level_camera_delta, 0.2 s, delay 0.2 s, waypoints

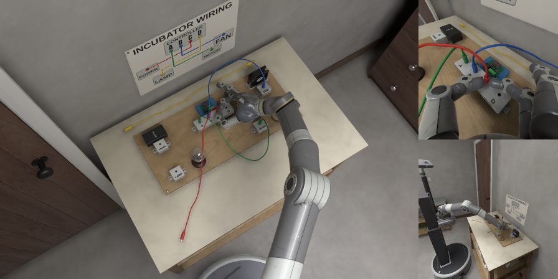R 32 1398 639, -81 55 20, 25 2 97, 7, tips 0 -20 158, 30 94 176, 0 11 161, -30 95 176. Base. Camera 1453, 0 94 35, 100 0 0

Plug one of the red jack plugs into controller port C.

R490495499499500500512t500497499i500528483m500509500r500529482 B501500500
